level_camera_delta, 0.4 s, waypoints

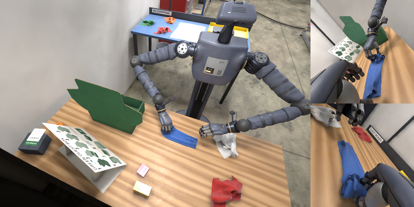R 113 941 565, 9 98 -20, 43 -22 -88, 18, tips 15 27 125, 21 58 126, 4 61 126, -13 59 122, -28 60 109. L 343 869 493, -42 91 2, 90 42 -4, 56, tips 15 -12 124, 21 -83 125, 4 -83 125, -13 -83 122, -28 -84 109. Base. Camera 962, 2 76 65, 100 -2 0

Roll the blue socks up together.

R499503501501500500482t500511498i500490499m500495499r500491500l500492500 L500500500500500500501i500499500m500500500l500500500 B500500500
